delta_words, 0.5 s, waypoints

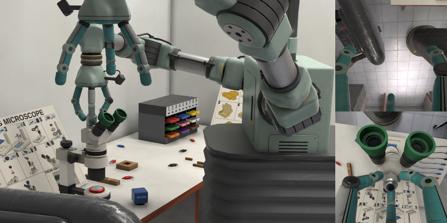R -208 331 1465, 0 100 0, -80 0 -60, 37, tips 0 -26 147, 23 13 146, -24 14 146. L -106 132 928, 1 100 0, 0 0 100, 142, tips 0 82 147, 71 -41 147, -71 -41 147. Base. Camera 638, 0 21 98, 100 -2 0

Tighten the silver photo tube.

R left 1 away 1 ccw 38 open 1t500500500i501500500m500500500 L right 0 tipaway 0 B500500500
